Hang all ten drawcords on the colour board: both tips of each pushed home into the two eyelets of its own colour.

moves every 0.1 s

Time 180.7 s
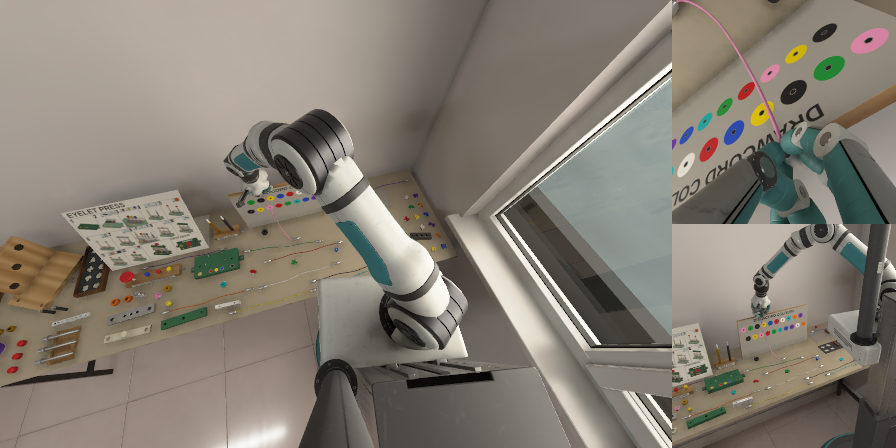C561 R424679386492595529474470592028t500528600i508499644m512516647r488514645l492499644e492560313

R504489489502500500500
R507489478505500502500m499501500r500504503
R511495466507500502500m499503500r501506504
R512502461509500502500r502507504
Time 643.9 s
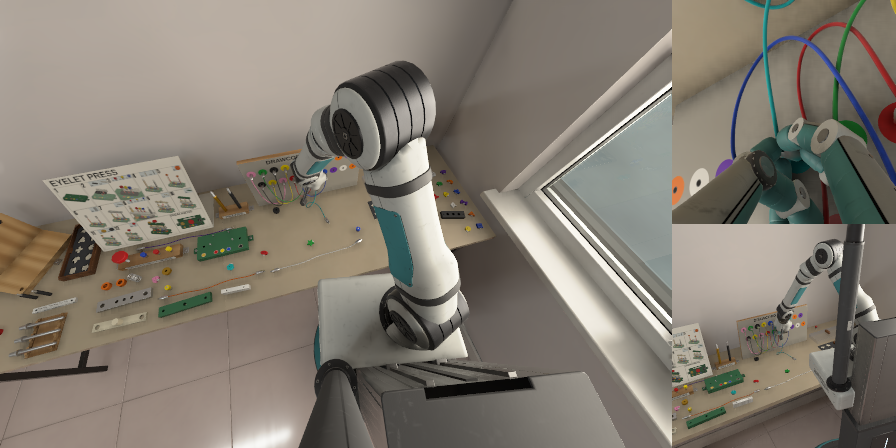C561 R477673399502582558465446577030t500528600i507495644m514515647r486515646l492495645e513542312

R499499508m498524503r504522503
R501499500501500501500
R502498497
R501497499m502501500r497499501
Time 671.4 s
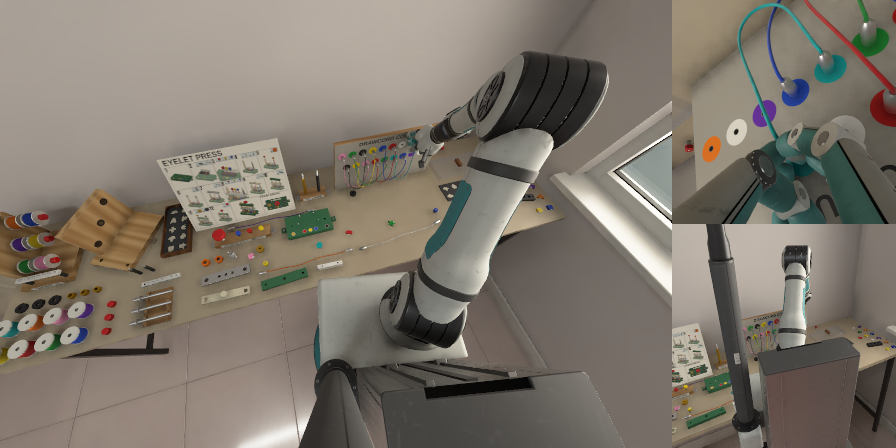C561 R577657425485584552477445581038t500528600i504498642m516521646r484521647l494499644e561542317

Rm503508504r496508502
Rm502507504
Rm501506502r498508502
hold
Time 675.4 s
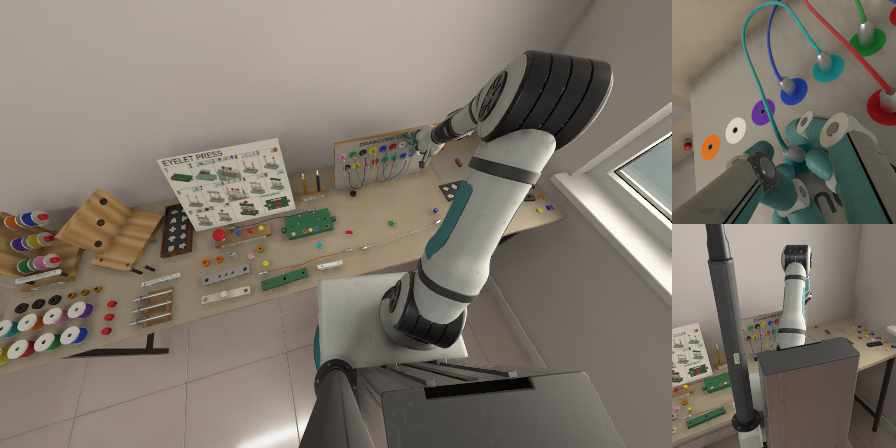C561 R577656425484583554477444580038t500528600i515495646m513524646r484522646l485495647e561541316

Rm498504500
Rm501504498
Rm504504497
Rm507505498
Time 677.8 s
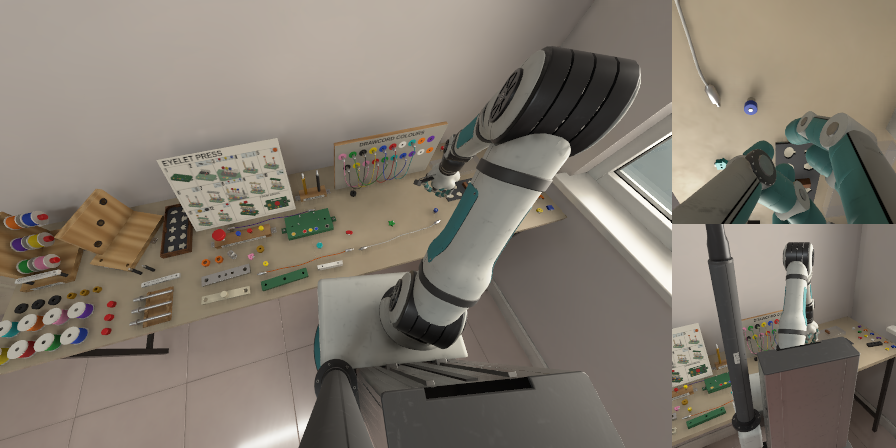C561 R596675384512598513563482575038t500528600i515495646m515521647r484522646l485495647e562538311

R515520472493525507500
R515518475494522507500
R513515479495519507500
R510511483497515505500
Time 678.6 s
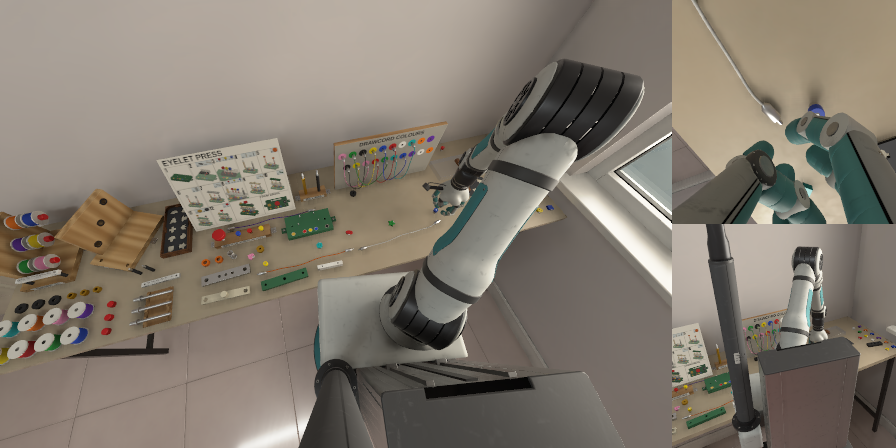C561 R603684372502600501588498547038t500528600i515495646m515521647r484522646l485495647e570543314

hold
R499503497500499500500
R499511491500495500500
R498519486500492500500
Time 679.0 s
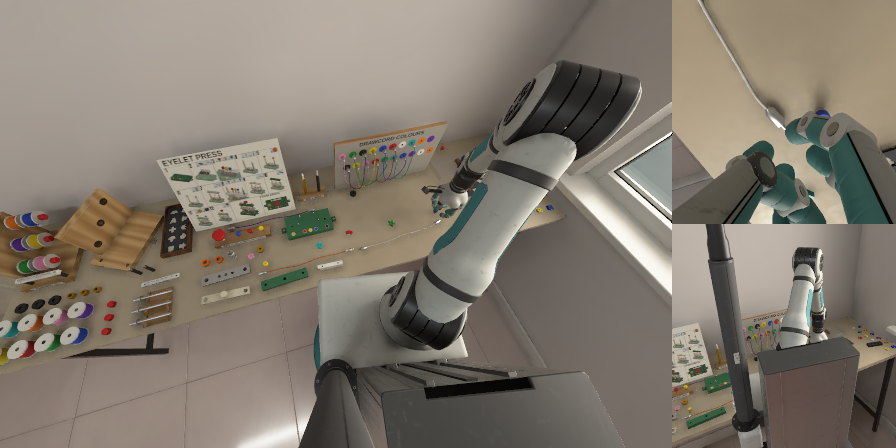C561 R603688369502600501586498551038t500528600i515495646m515521647r484522646l485495647e571544315

R497524485500492501500
R497526487501493501500
R498526491501495500500
R499522494
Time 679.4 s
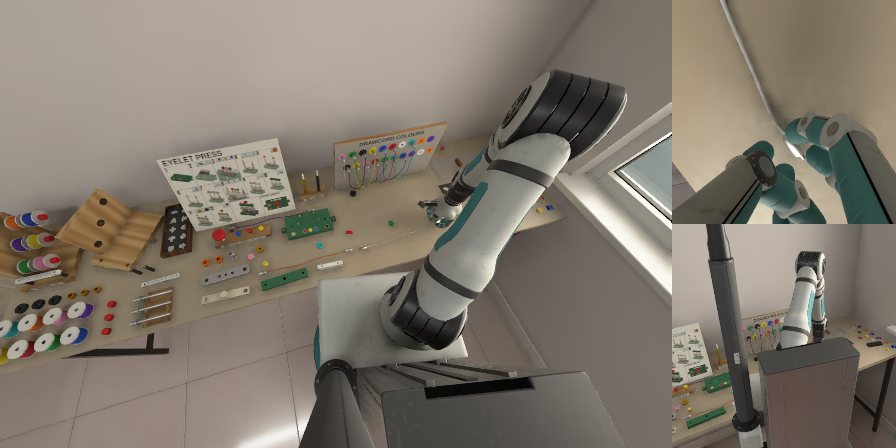C561 R602699365501600501581498558038t500528600i515495646m515521647r484522646l485495647e574548319

R500516497500499500500
R500510499
hold
hold
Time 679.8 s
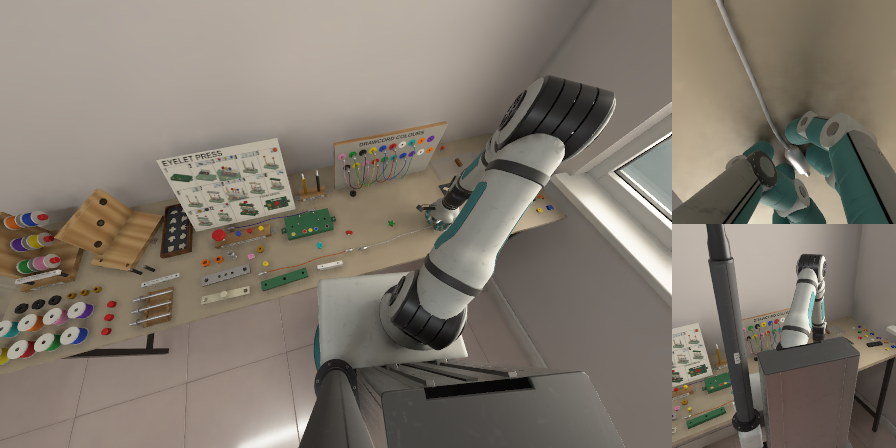C561 R602703365501600501581499559038t500528600i515495646m515521647r484522646l485495647e576551321

hold
hold
Rm494492500r506492500
hold
hold
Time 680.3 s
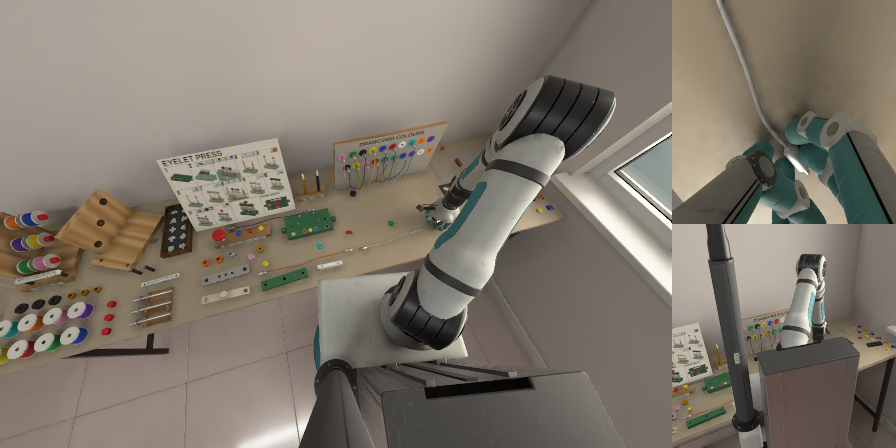C561 R602703365501600501581498559029t500528600i515495646m512516648r488516647l485495647e576551321

Rm495494499r504494499
R500500499m493494498r507493499
Rm491494497r509493498
Rm490495495r511494497
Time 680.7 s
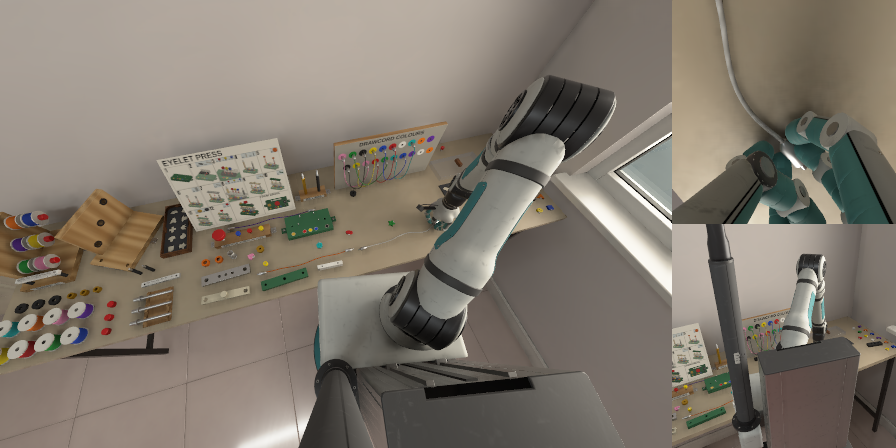C561 R602703365501600501581498559023t500528600i515495646m511511648r489510648l485495647e576551321

Rm489498494r512497495
Rm488502495r512502495
hold
hold
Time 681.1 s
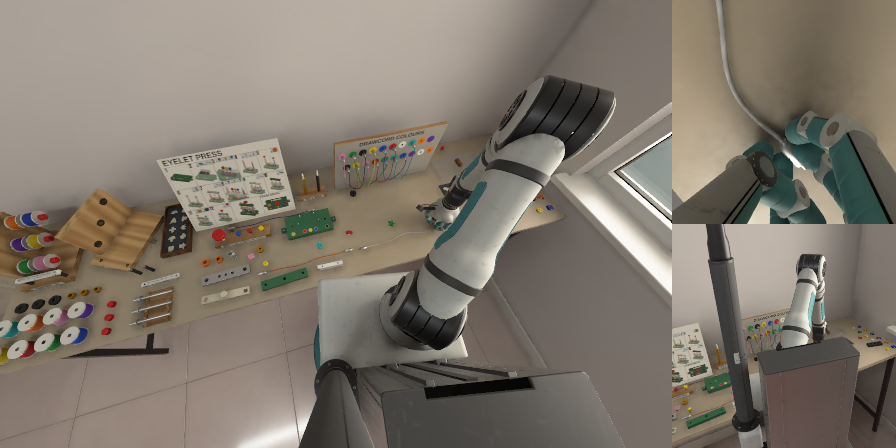C561 R602703365501600501581498559023t500528600i515495646m511511646r490512647l485495647e576551322

hold
hold
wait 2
R500489499
R499477499
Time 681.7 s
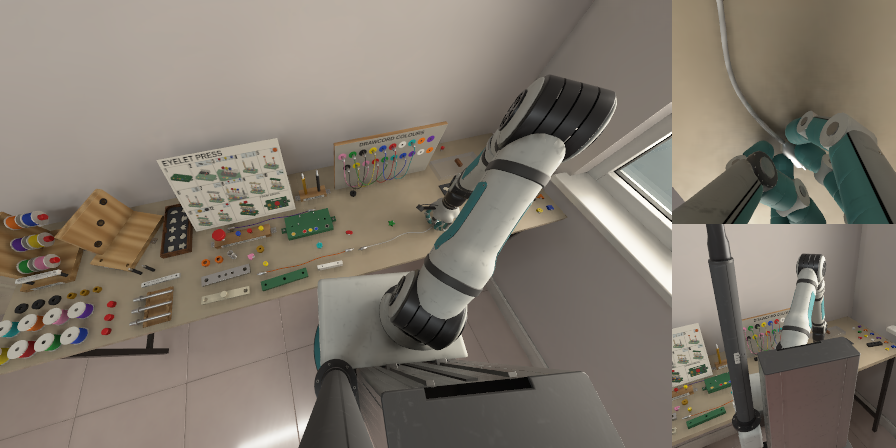C561 R602702365501600501581498559024t500528600i515495646m511512646r489513647l485495647e576550320

R499464498
R499454498500498500500
R496448496500492500500
R492447494501486499500
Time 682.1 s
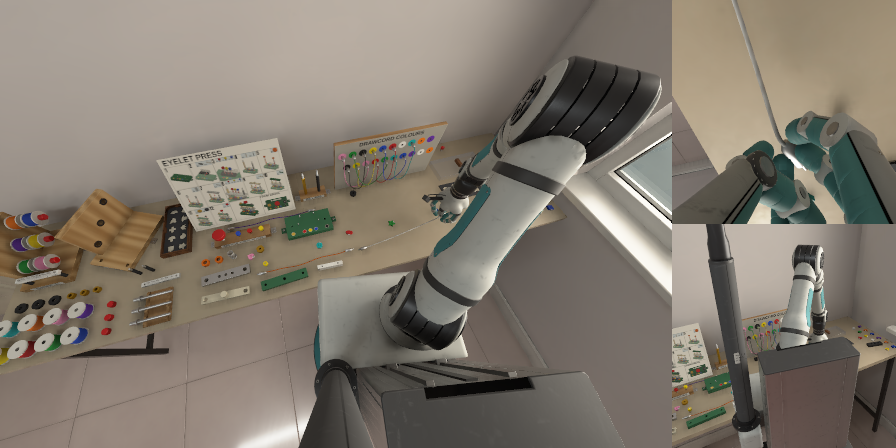C561 R601683364501600502578498563025t500528600i515495646m511513646r490513647l485495647e569539309

R489450493502480498500
R487453492502477498500
R487454491502476498500
R487454492502475499500
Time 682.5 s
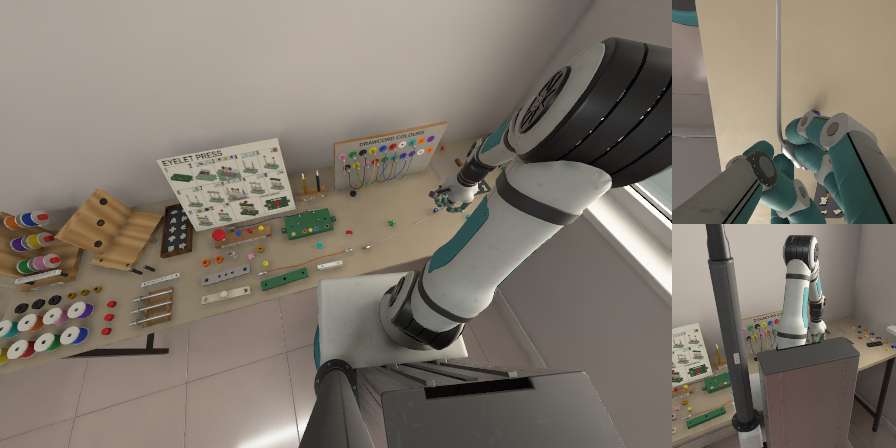C561 R596662361503600506553493585025t500528600i515495646m511513646r490513647l485495647e558529292

R488454493502475499500
R488455493502475499500
R488455493503475499500
R488454494503476500500
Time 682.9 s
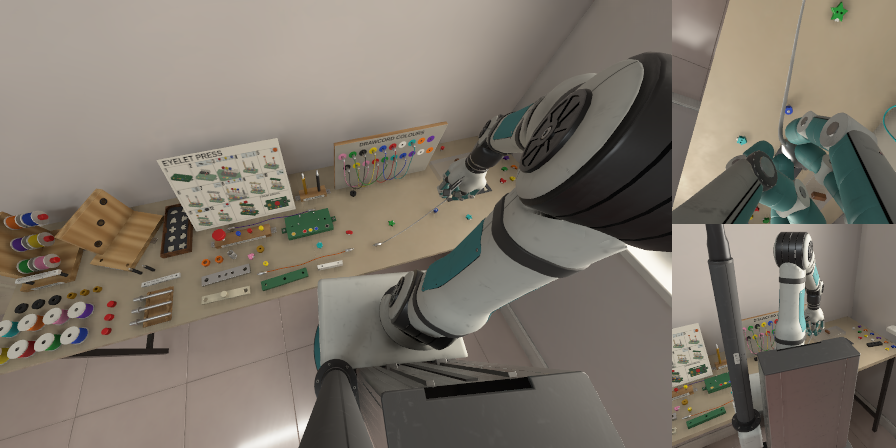C561 R590642358502599511517488598025t500528600i515495646m511513646r490513647l485495647e548525275

R489453497503476500500
R489454502503478500500
R489456515503483500500
R490460528503489501500
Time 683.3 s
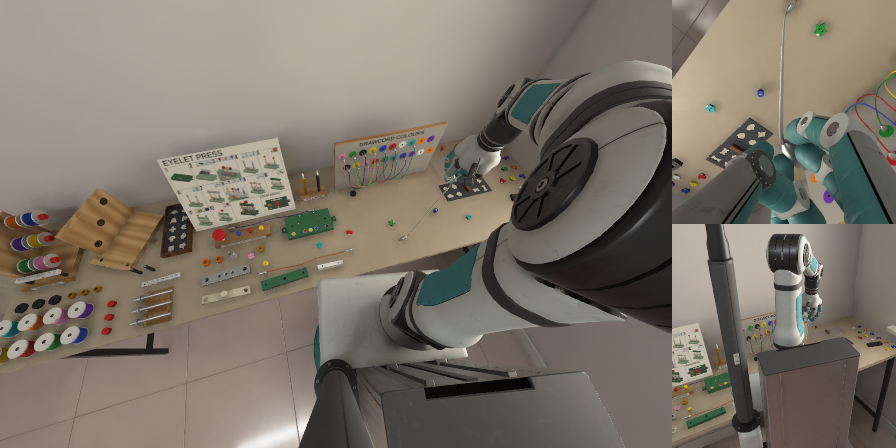C561 R585621361498599516485483597025t500528600i515495646m511513646r490513647l485495647e543525265

R493470541504498501500
R497482547504505500500
R506499542502502498500
R514513534501497497500
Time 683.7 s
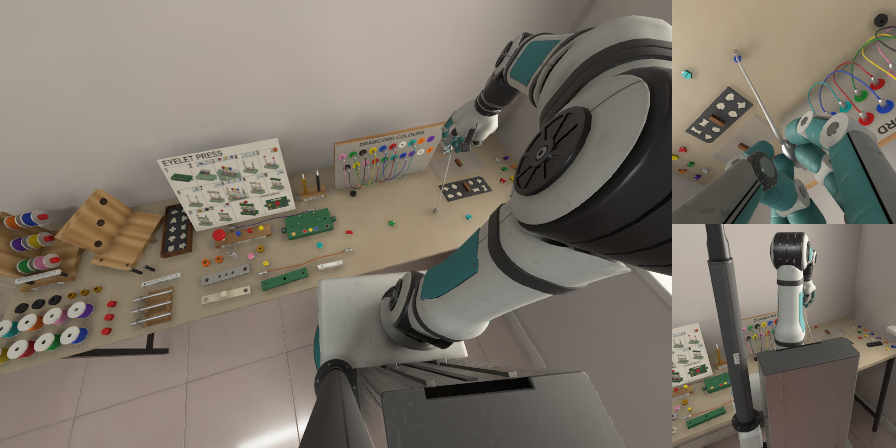C561 R584613379499598520484480597025t500528600i515495646m511513646r490513647l485495647e547525275

R517514530500495500500
R515509528499496502500
R511507524498498502500
R505508521498499501500
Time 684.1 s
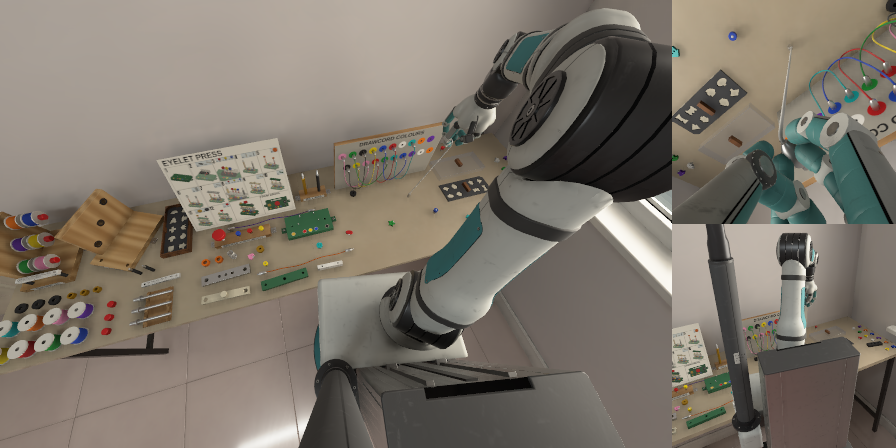C561 R589619391497598518479482596025t500528600i515495646m511513646r490513647l485495647e554528290

R502509518497499500500
R501510517497500499500
R501511517497500499500
R501511518498500500500
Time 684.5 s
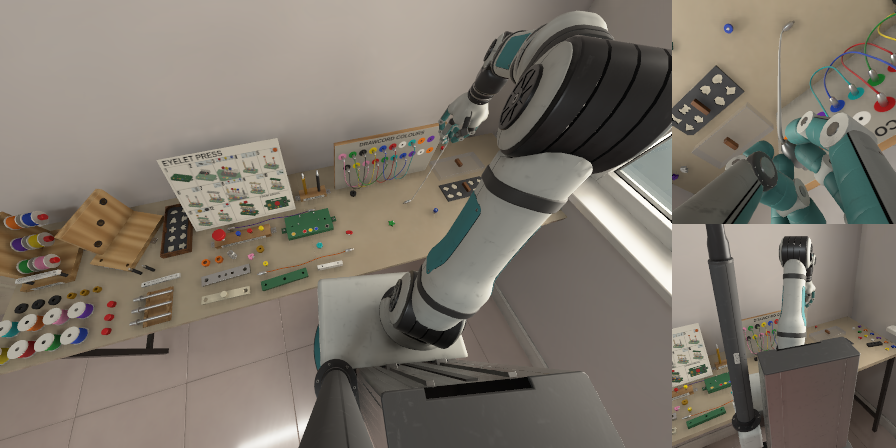C561 R590623399497599513478487597025t500528600i515495646m511513646r490513647l485495647e557532300

R502511518498499500500
R502510519498499499500
R503510524499499499500
R504510529499498500500
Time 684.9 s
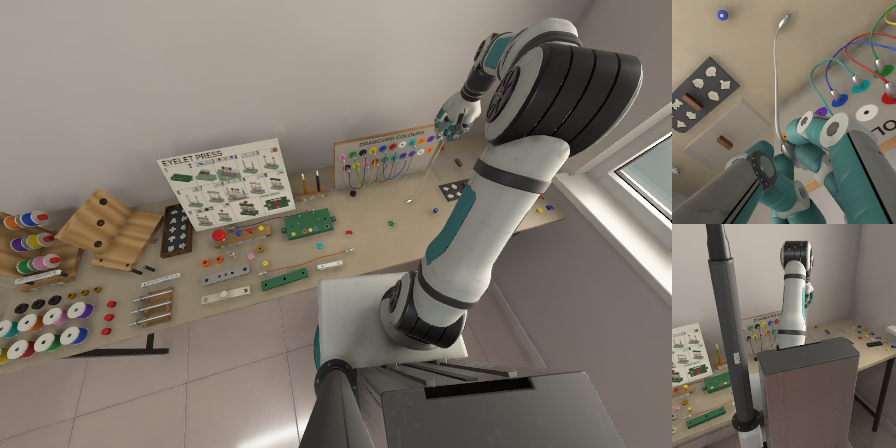C561 R591628409498600510477490597025t500528600i515495646m511513646r490513647l485495647e560538311

R506509533500497500500
R507507533501497500500
R506505526501498500500
R504503518501498500500
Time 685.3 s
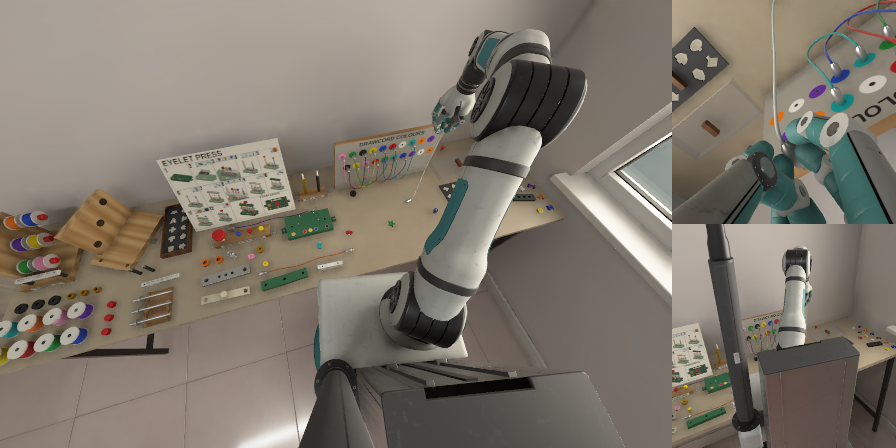C561 R593632423497600509473491596025t500528600i515495646m511513646r490513647l485495647e563547322

R502500509
hold
hold
hold
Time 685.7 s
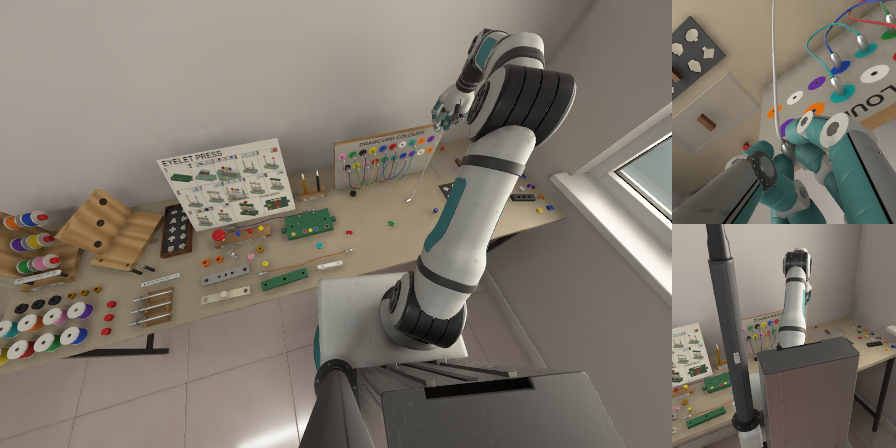C561 R594632425497599510472490595025t500528600i515495646m511513646r490513647l485495647e564549325

hold
hold
hold
hold
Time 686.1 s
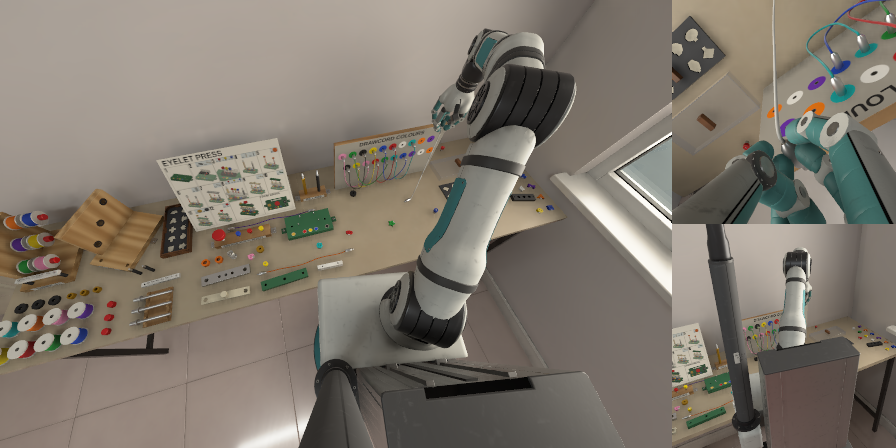C561 R594632425497599510472490596025t500528600i515495646m511513646r490513647l485495647e564549324

R497501508498500499500
R494503518497500499500
R493508522496500499500
R495510518496500499500
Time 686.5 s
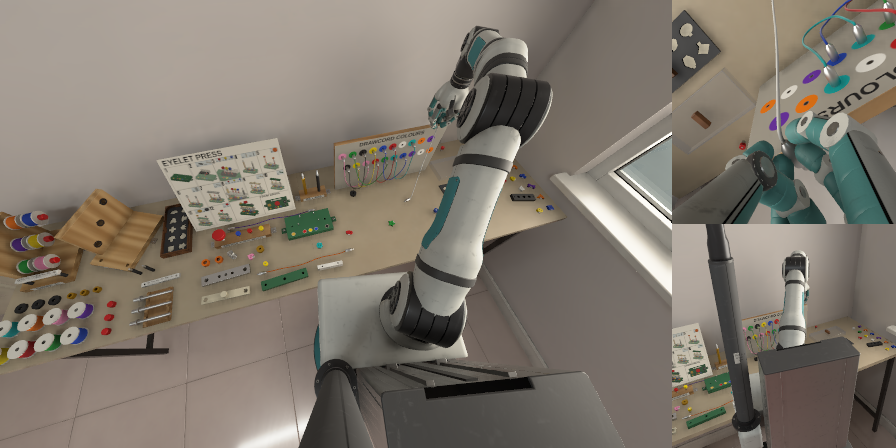C561 R592634432498600505472494596025t500528600i515495646m511513646r490513647l485495647e564556332

R497510510498500499500
R499508503
R500504499
hold
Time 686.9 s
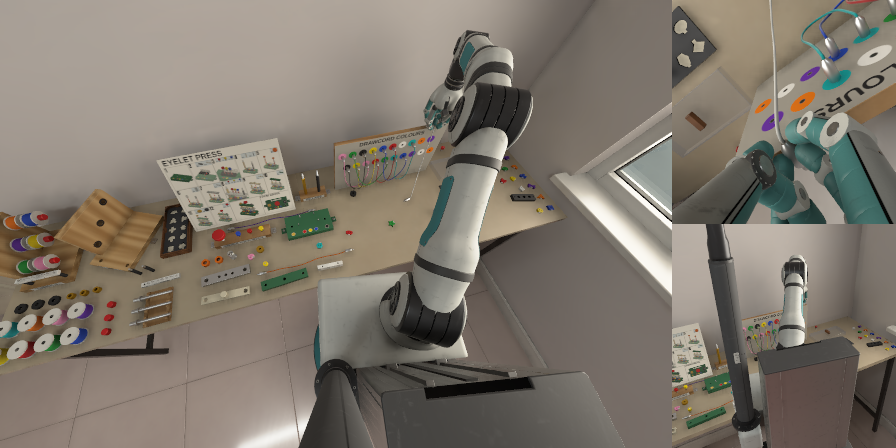C561 R591638435499600503472496596025t500528600i515495646m511513646r490513647l485495647e564561335

hold
hold
hold
Rm501502500r499502500
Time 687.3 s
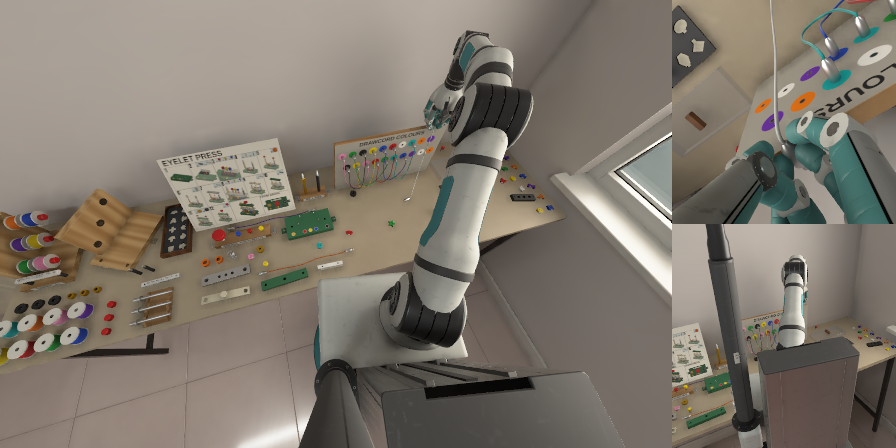C561 R591638435499600504472496596025t500528600i515495646m511513646r490513647l485495647e564561335

Rm506508500r494508500
hold
Rm505508499r495508499
Rm504506500r497505500
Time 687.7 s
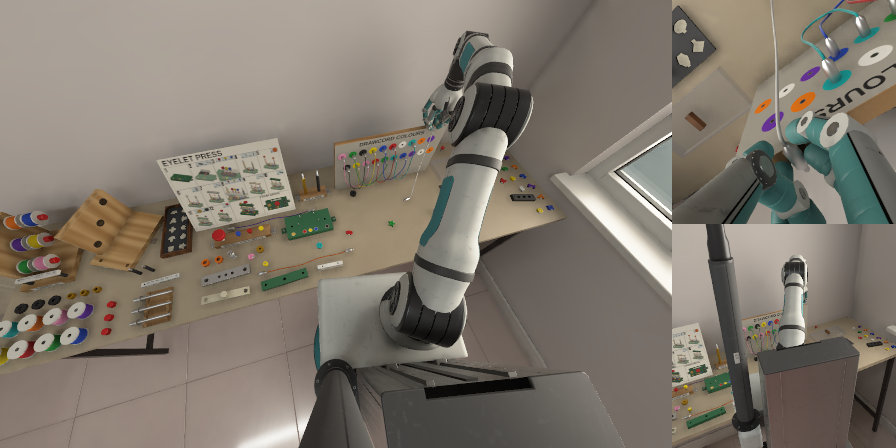C561 R591638435499600503472496596036t500528600i515495646m516520646r484520647l485495647e564561335

Rm501503500r500502500
Rm499500501
hold
hold
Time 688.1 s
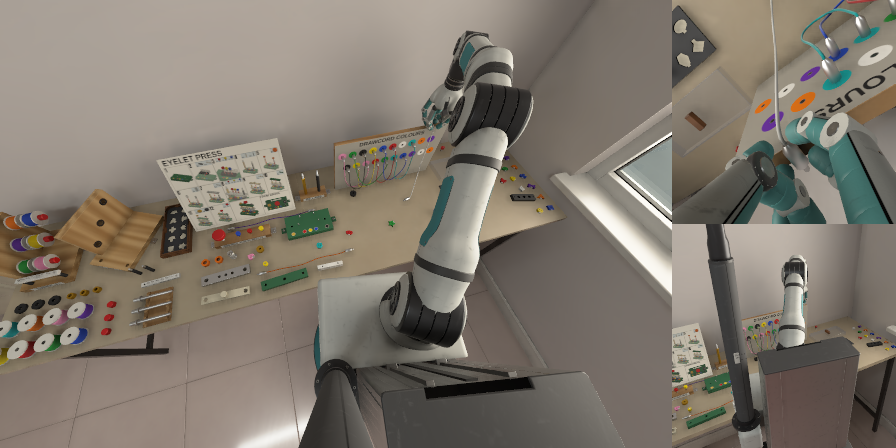C561 R591638435499600503472496596039t500528600i515495646m517522646r484522647l485495647e564561335

hold
Rm499500500
hold
hold
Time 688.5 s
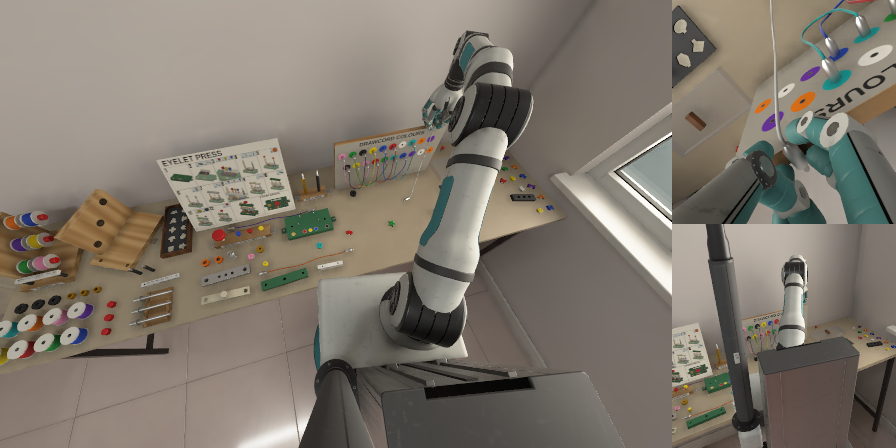C561 R591638435499600504472496596038t500528600i515495646m516522646r484522647l485495647e564561335

hold
hold
R500500498503500501500
R500500498507500502500
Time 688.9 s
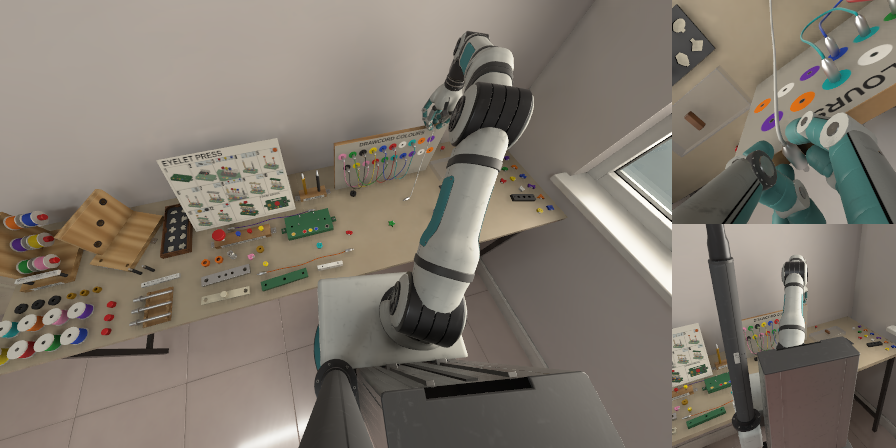C561 R591639434498600505472495596038t500528600i515495646m516522646r484522647l485495647e564560334

R500500497509500502500
R500501496509500502500
R501502497509500503500
R501501498510500503500
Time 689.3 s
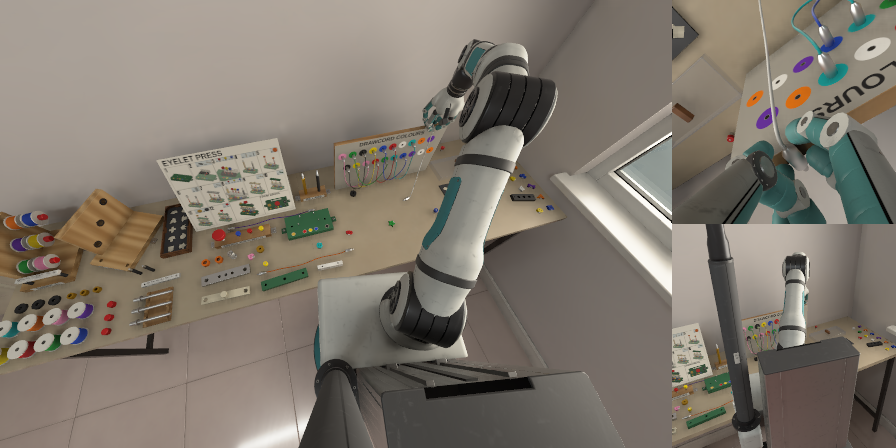C561 R591639434495598518473481594038t500528600i515495646m516522646r484522647l485495647e564553328

R500501498509500503500
R499501497507500502500
R500500498504500501500
hold
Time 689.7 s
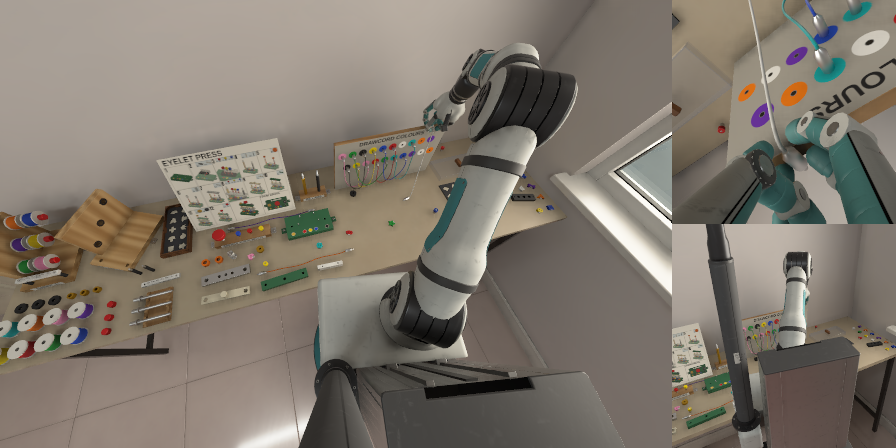C561 R591640434492595529473470592038t500528600i515495646m516522646r484522647l485495647e564549324

hold
hold
hold
Ri498501500m499498500l502501500
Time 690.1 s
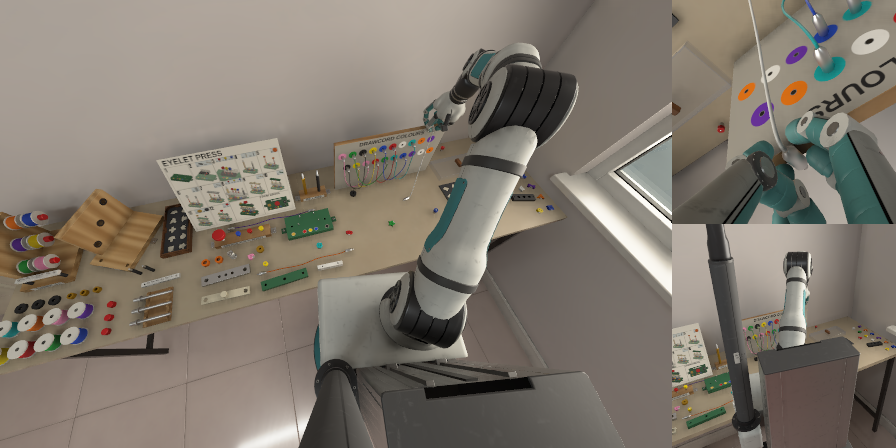C561 R591640434492595529473470592038t500528600i515495646m516522646r484522647l485495647e564549324

Ri485505493m496495500r504495500l515505493
hold
Ri486504493l514505492
Ri485504491m498498500r503496500l513504492
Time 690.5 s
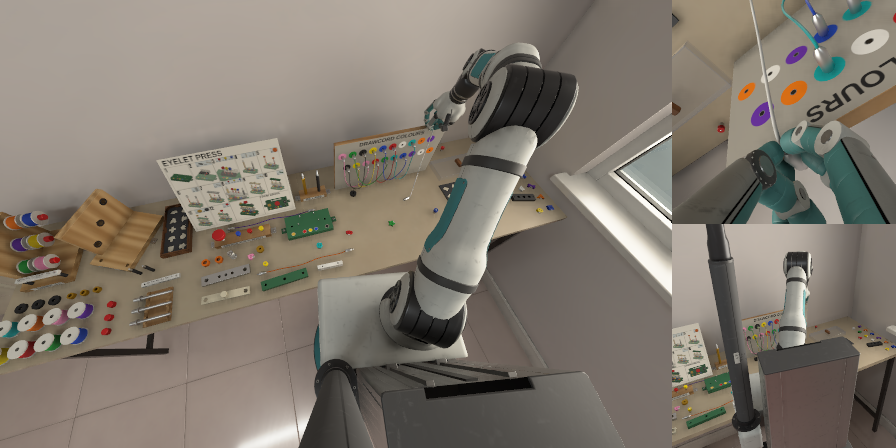C561 R591640434492595529473470592033t500528600i508499644m513518647r486519647l492498644e564549324

Ri484503490m498497500r504495499l517504489
R500500499m497496499r505493498l518503487
Rm496495498r506492496l520501486
Rm496495497r507491495
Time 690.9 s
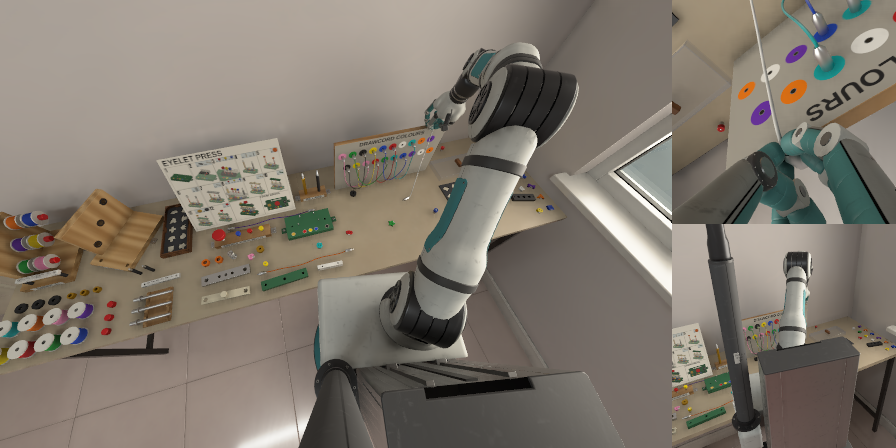C561 R591640434492595529473470592030t500528600i507500644m513516647r487517648l492499644e564549324

Rm495496497r508492494
hold
hold
Rm499501500r500504501
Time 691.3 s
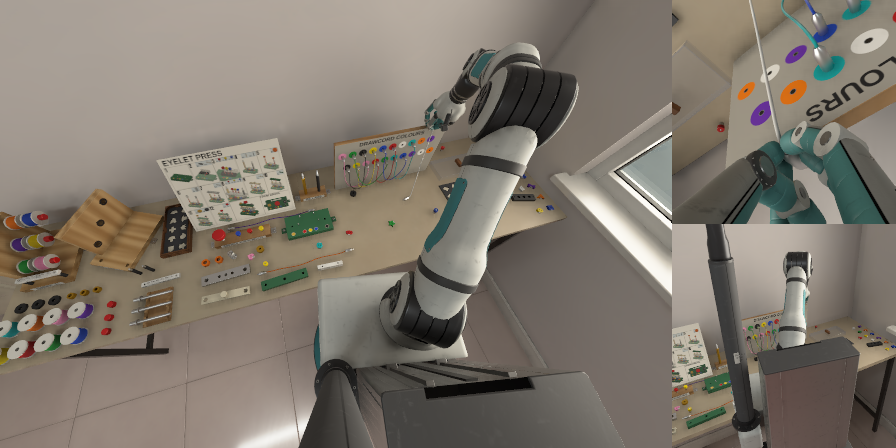C561 R591640434492595529473470592028t500528600i508499644m512516647r488513646l492499644e564549324

R500499498m499502500r500507502
R501494495501500500500m499503500r501509502
R503490489503500501500m498502499r503509501
R507490477505500501500m497501499r504505500
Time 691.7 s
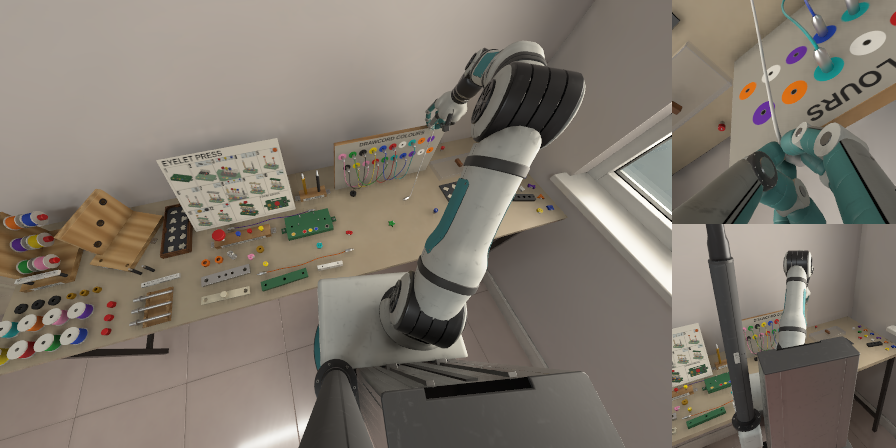C561 R591638432491595531474468591034t500528600i508500644m512518647r488521648l492499644e564547321

R510495466507500502500m497499499r503499499
R511502460509500502500
R510510462508500502500
R506523475505500502500
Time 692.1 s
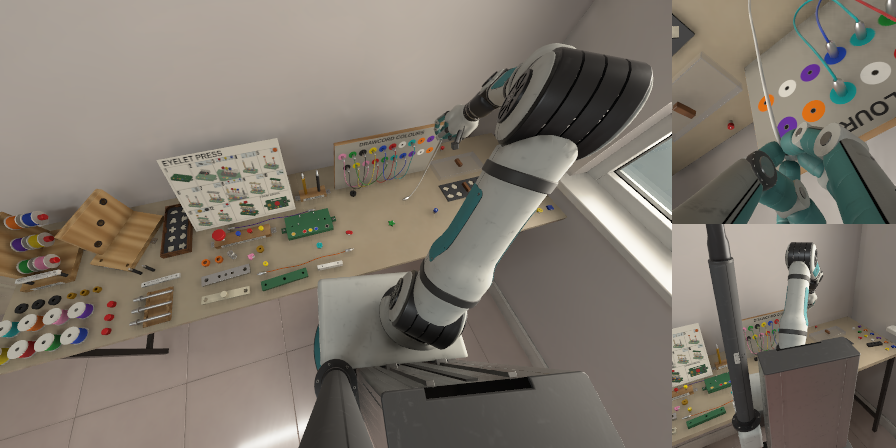C561 R596639417488590542475457587032t500528600i508500644m510518646r490522647l492499644e564538309

R503536489502500501500
R501542498
R500542501501500500500
R499541502
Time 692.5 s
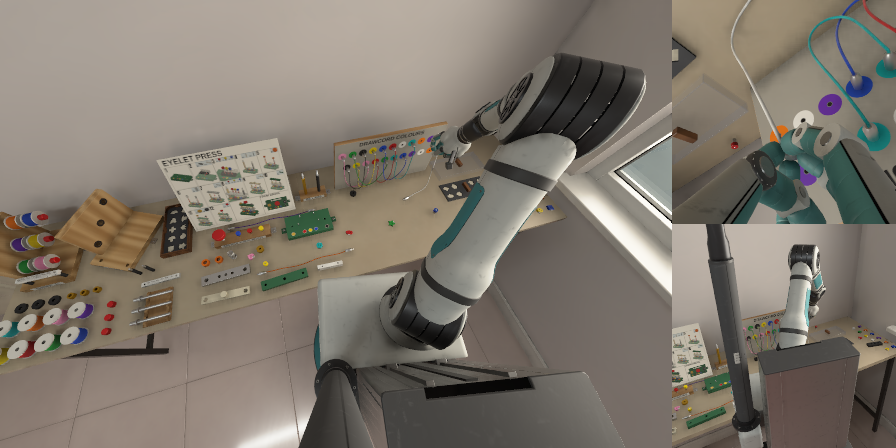C561 R597656415487589544475455586031t500528600i508500644m510517646r490521647l492499644e567542313

R498540504
R496534511
R495526517
R495515518
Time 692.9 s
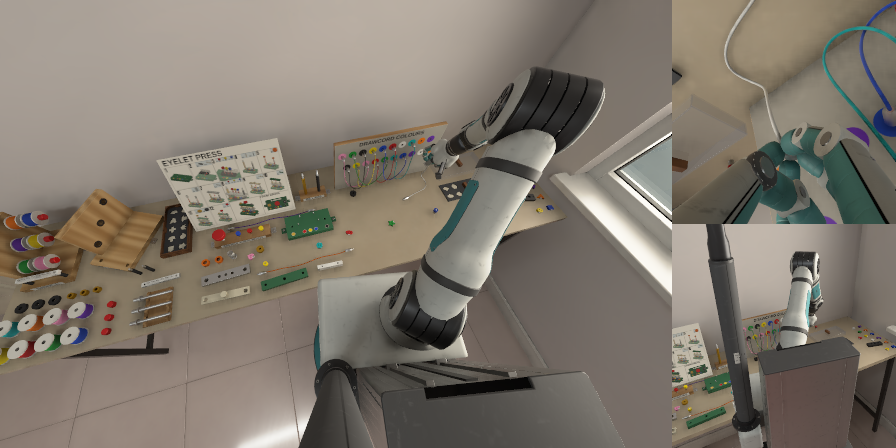C561 R595672420487589544475454586031t500528600i508500644m510517646r490521647l492499644e570550322

R495507514
R497502507
R499499502
hold
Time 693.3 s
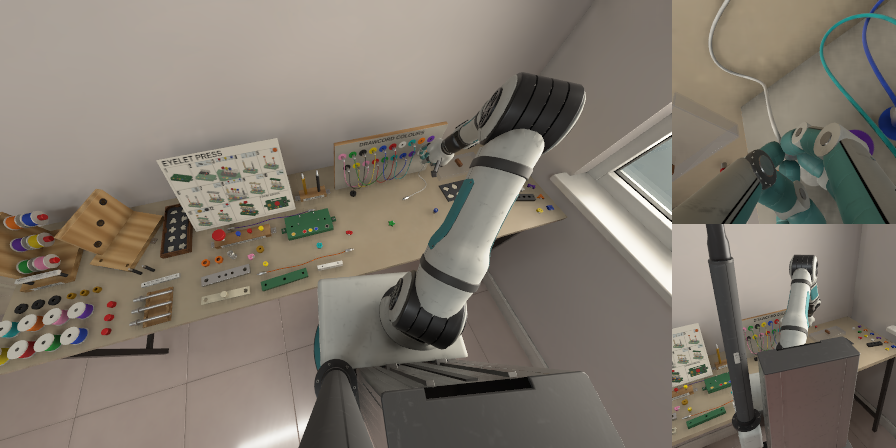C561 R594674424487589544475454585031t500528600i508500644m510517646r490521647l492499644e570552325

hold
hold
hold
hold
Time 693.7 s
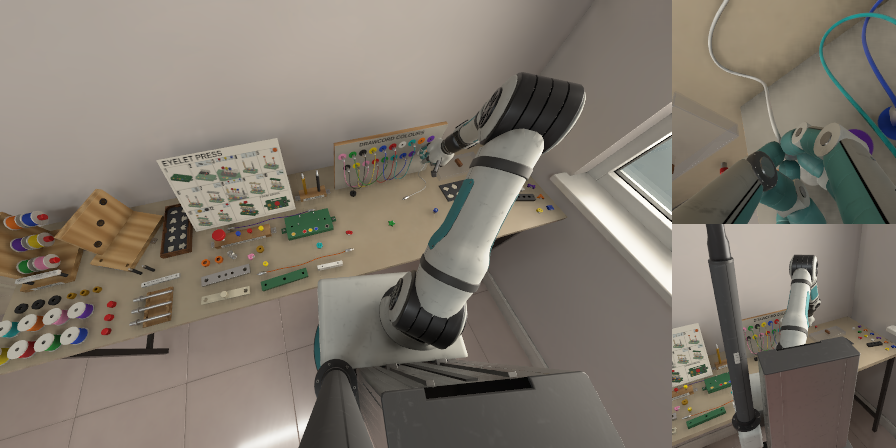C561 R594674424487589544475454585031t500528600i508500644m510517646r490521647l492499644e570552326

hold
hold
hold
hold
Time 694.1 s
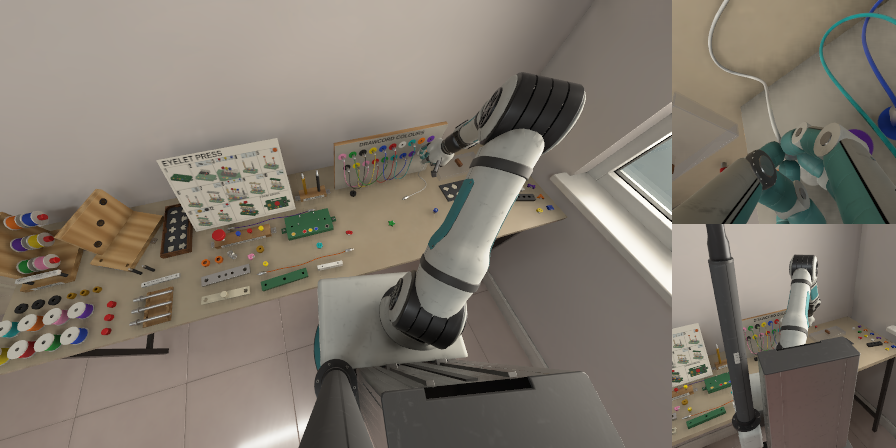C561 R594674424487589544475454585031t500528600i508500644m510517646r490521647l492499644e570552325

hold
R499499500506500502500
R498499500512500504500
R499499500514500504500
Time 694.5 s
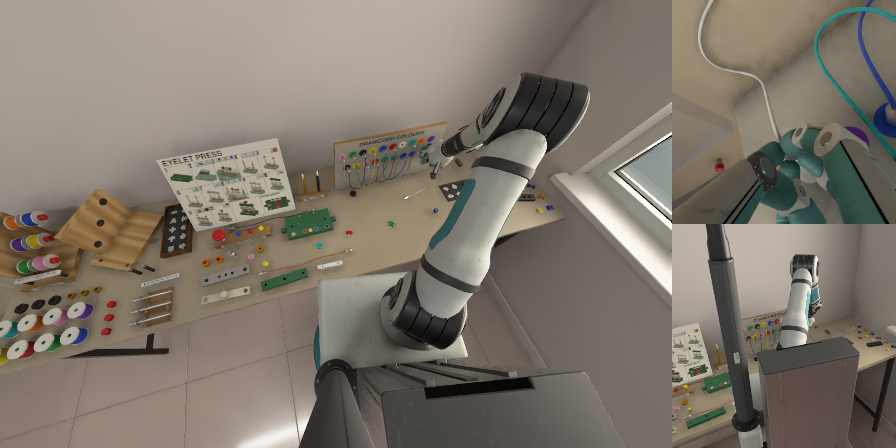C561 R593674425485584551477446581031t500528600i508500644m510517646r490521647l492499644e571552325

R499499501513500503500
R499499502509500502500
R499498503
R499498503
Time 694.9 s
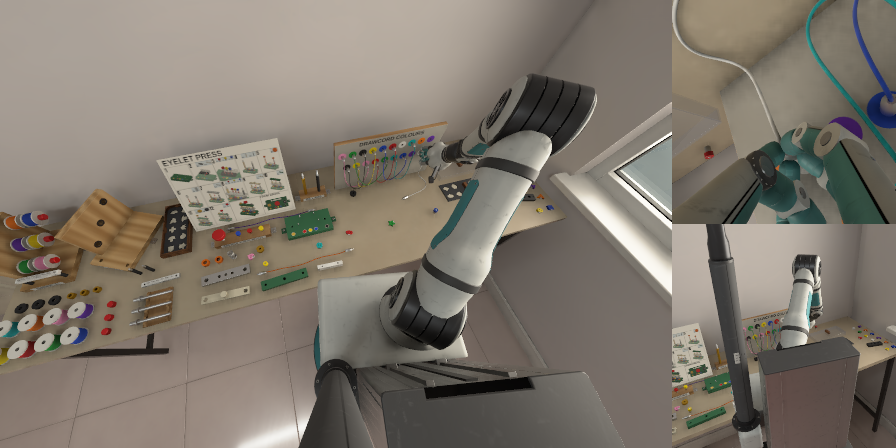C561 R593673426482577562479436574031t500528600i508500644m510517646r490521647l492499644e573552324

R499499502
R499499502
R499499503
R499499504
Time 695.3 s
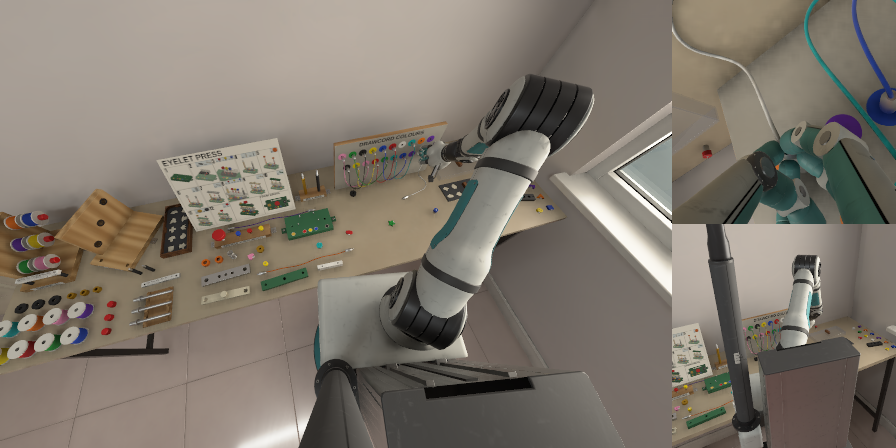C561 R593673428482577562479436574031t500528600i508499644m509517646r490521647l492498644e572553325

R499499504m502499501r498496500
R499498505499500499500
R499498506498500499500l519505486
R498498507497500499500i485506490m501500500
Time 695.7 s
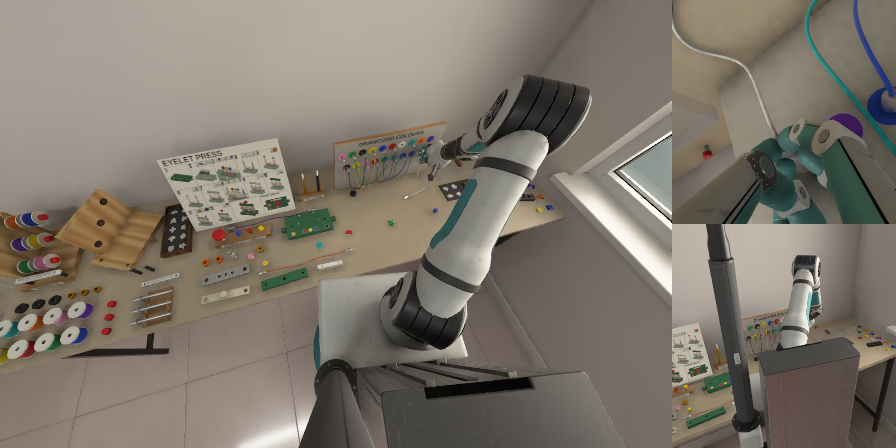C561 R593673429483578560478437575030t500528600i508496644m511516647r488517647l492495644e572553326

R498499507497500499500
hold
hold
R498500506
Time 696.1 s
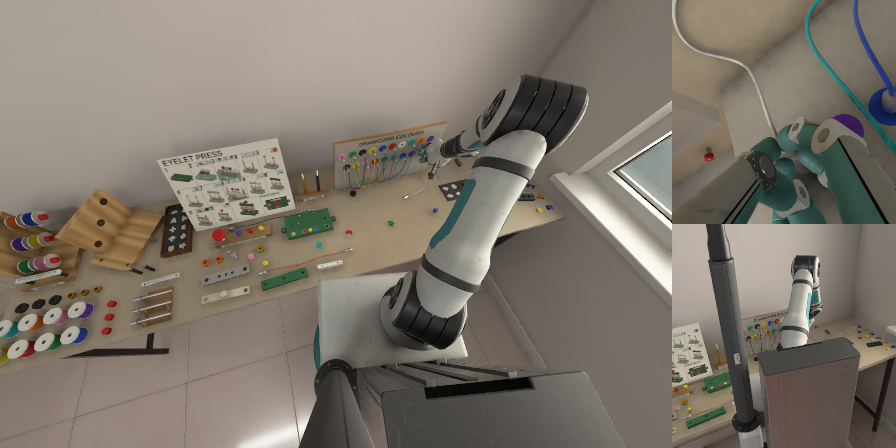C561 R593673429483580558478440577030t500528600i508495644m512517647r488517647l492494644e572553326

R498501505500500500500
R498502505499500500500
R498503505499500499500r501499499
R498503504498500499500r502498498
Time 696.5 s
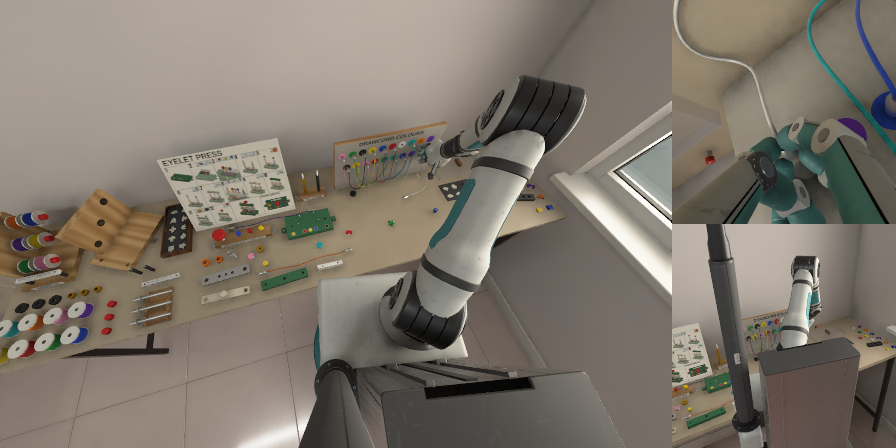C561 R593675429484581556478441578031t500528600i508495644m512517647r487517647l492494644e572554327

R498502504498500499500r503498498
R499500504498500499500r505498497
R499500504r506498498
R499499502r507497498
